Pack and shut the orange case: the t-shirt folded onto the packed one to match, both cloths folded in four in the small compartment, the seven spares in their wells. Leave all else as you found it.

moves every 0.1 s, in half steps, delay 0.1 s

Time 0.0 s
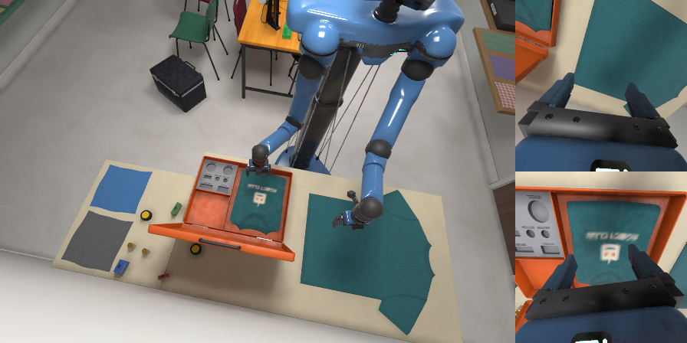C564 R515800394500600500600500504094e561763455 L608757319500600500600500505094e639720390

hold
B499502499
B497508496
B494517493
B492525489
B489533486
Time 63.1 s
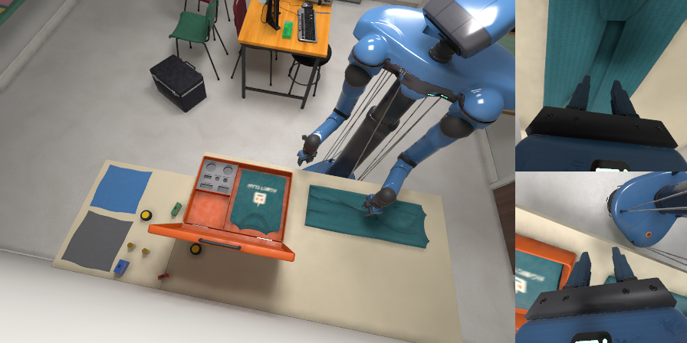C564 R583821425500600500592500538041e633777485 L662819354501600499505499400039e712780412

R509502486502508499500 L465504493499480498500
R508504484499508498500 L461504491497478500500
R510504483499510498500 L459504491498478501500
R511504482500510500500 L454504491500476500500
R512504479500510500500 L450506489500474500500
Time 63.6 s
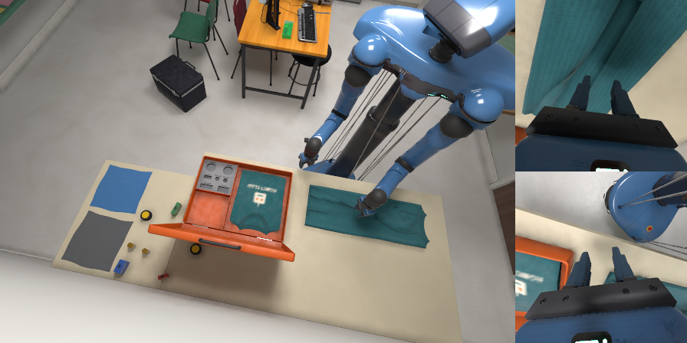C564 R586822421501600501595499531041e630777484 L652820352502600498523498403039e708780407

R514506478499512498500 L447506489500472500500
R515506477499512498500 L443506490498470501500
R514506475499512498500 L442506488498468501500
R513504473499514498500 L442508488500466500503
R514504475500514497500 L439508487500466500500
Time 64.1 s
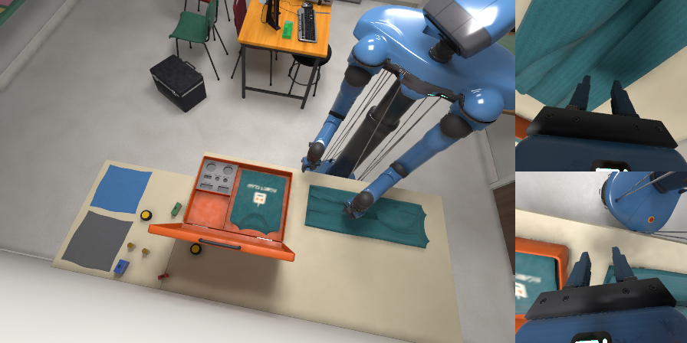C564 R590824414502600500598498519041e626778482 L636822349503600498552497415039e695779397

R514506475502514499500 L439506487498468501500
R514506475500512500500 L439506487498468501500
R514506475499512498500 L440506489500466500500
R514506475499514498500 L442506488500468500500
R514504475499514498500 L445506488497470500500
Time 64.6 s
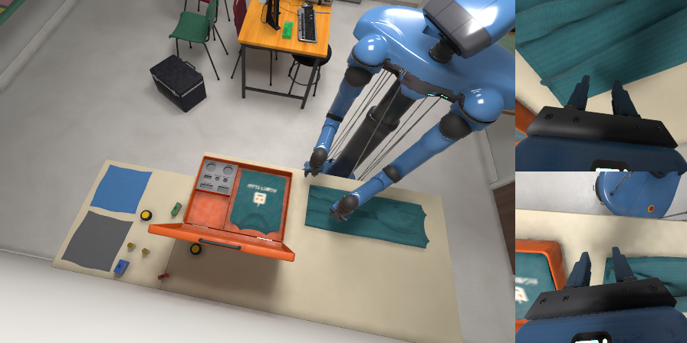C564 R593825407503600500600497507041e623779480 L620824345504600499575496433042e684776390

R514504478499512498500 L446506490497470500500
R513504481499510498500 L449504490500472500500
R511504482500510497500 L453504490498474501500
R511504482502510499500 L457504492498476501500
R510504483500508500500 L461504494500480500500
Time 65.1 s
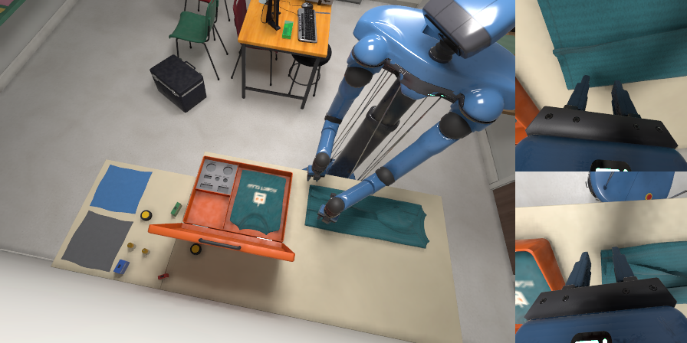C564 R597827401504600500600496495041e620780475 L605826342505600498591495459042e669769383

R508504484499508498500 L465504493500480500500
R508502487499508498500 L468504494498482501500
R506502488500506500500 L471502494498484501500
R507502490500506500500 L474502494500486500500
R507502490500506500500 L476502495500488500500
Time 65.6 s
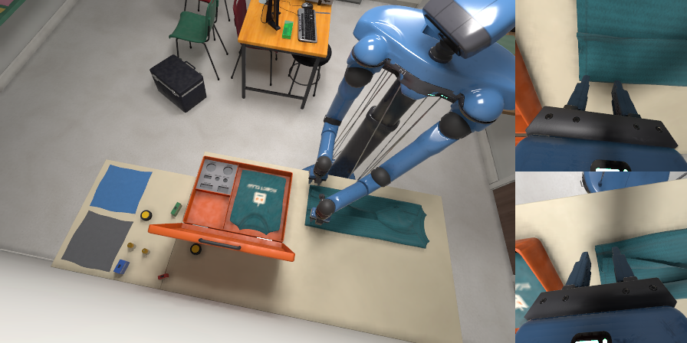C564 R599828397505600500599495488041e619780473 L595828340505600499597495475042e661764380

R506502491499504498500 L476500495498488501500
R504502492499504498500 L480500497498488501500
R503500493 L489500498
hold
L500500500
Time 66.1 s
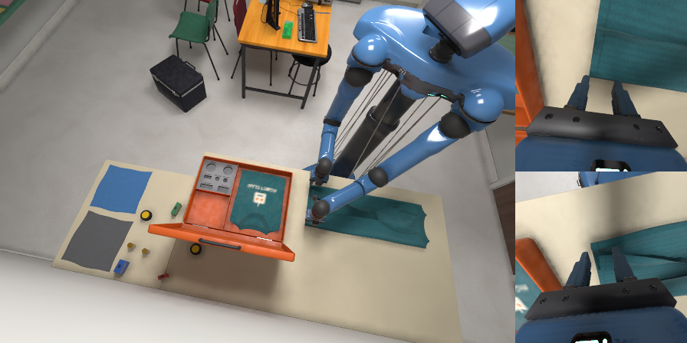C564 R601828395505600499599495484041e619780471 L591828339505600499599495484042e657761378

hold
hold
R498506501 L498506501
R498516501 L498514501502500499500
R497524500500500497500 L497524502500500497500
R494530499 L497530502
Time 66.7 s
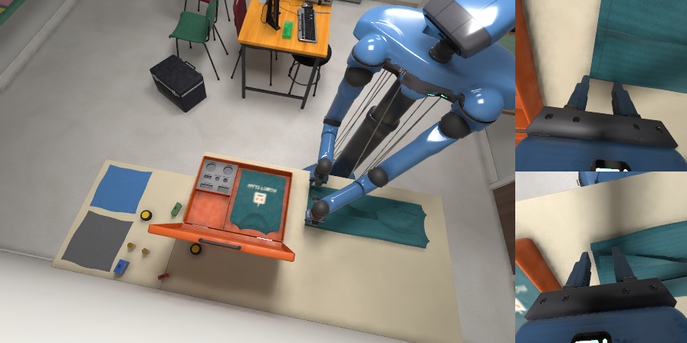C564 R600831395506600499599494484041e619780471 L590830339506600499599494484042e656760378

R494532499499500498500 L497532502499500498500
R496530498498500497500 L497530502499500496500
R497524500 L498524504
R496518501 L497516502
R497508500500500500500 L498508501
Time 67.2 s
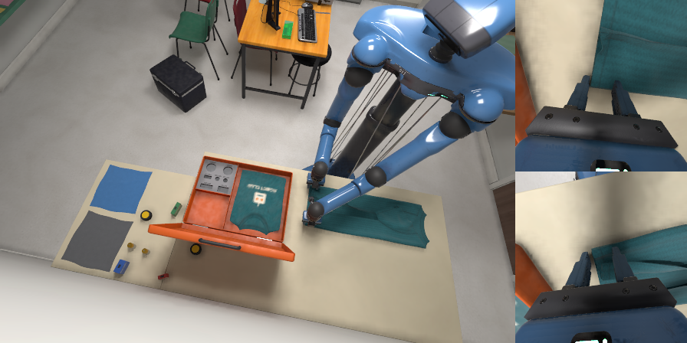C564 R599839394508600498598492484041e619780471 L589838340509600499598491484042e652756376

R500502500
L500500500
hold
hold
R500502500 L500502500
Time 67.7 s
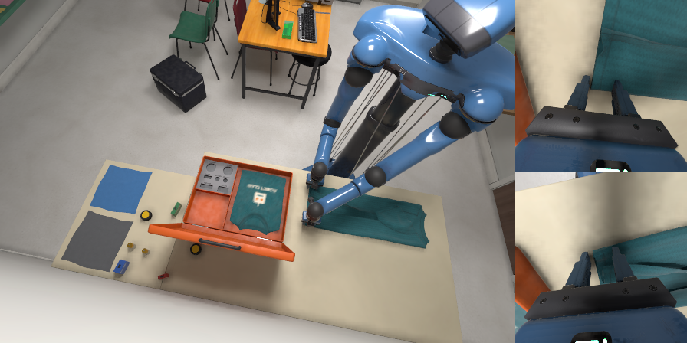C564 R599839394508600499598492484041e619780471 L589839340509600499598491484042e652756376

R500504500 L500504500
R500504500 L502506499
R502504499 L503506500
R502506499 L501506502
R500506500 L500506500
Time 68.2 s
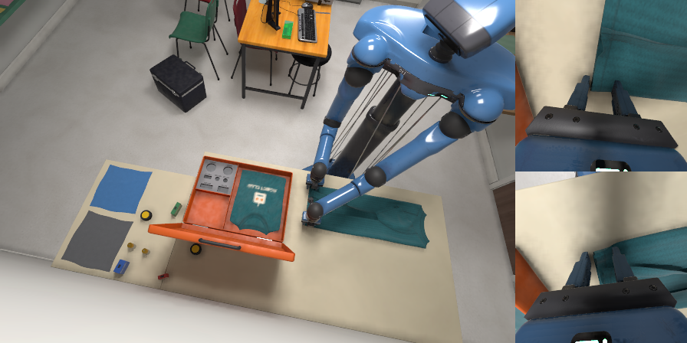C564 R599841394508600499598492484041e619780471 L590841340509600499598491484042e651756376

R500506500 L500506500
R500506500500500500496 L502506499500500500496
R503506500
R503508500500500500492 L504504499500500500492
R503506500
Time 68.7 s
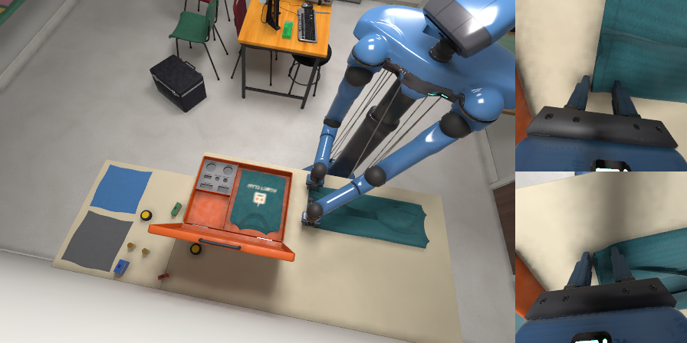C564 R599841394508600498598491484033e619780471 L590841340509600498598491484038e651755376

R503506500502500499495 L504506499500500500492
hold
R501508502501500502496 L503506500500500500494
R503506500 L504506499
R503506500500500500496 L504508499501500502496
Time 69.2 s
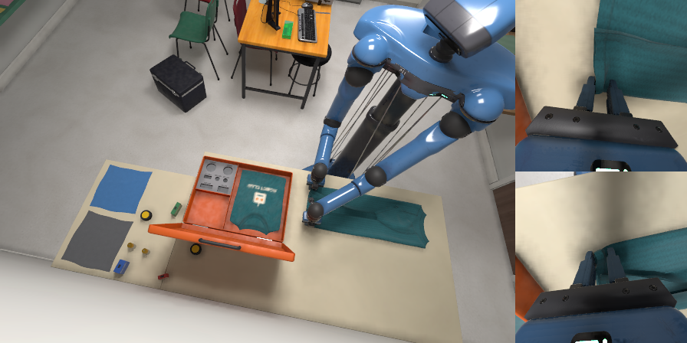C564 R600841394508600498598491485024e619780471 L591841340509600498598491484025e652756376

R503508500502500499500
R501506502503500500496 L503508500500500500496
R503506500 L504508499
R501508502501502502496 L504508499502500499495
R501506502
